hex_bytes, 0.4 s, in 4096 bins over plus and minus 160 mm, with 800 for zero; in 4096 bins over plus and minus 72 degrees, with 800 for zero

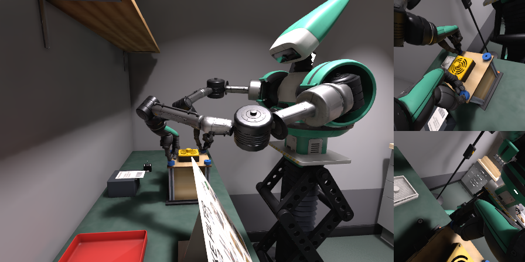R 27 265 905, 0 100 1, 89 -1 45, 5, tips 16 37 124, 24 59 125, 6 55 123, -10 41 57, -22 41 52. L -97 259 754, 0 100 0, -41 0 -91, 8, tips 15 -35 124, 24 -58 126, 7 -58 125, -10 -40 66, -21 -39 59. Base. Camera 450, 0 21 98, 100 0 0

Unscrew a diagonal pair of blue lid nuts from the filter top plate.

80580979380B802B73EB87F579181F80382E80E7FC81580D7F780183E8057EF8417F880488B80580447FE9F800800800800800800800800800800800800800800800800800800
